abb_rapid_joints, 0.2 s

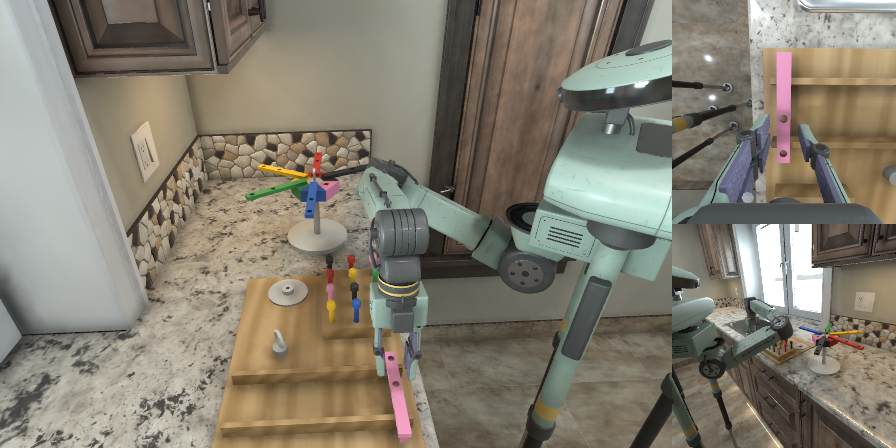R joints -6 109 -66 116 117 -94 1, 345 388 82, -8 11 -99, 80 60 0, 36. Torso joints 603. Base. Camera 146 832 654, 49 -70 -52, -82 -57 -2
MoveAbsJ [-6.0,108.6,-66.4,115.6,117.2,-93.9,1.4], vmax, fine, tool0;
g_MoveTo 36.1;
Set_torso [602.8];
Set_base [0.0,0.0,0.0];

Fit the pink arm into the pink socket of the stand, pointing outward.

MoveAbsJ [-6.1,108.3,-66.9,115.9,116.8,-93.5,1.5], vmax, fine, tool0;
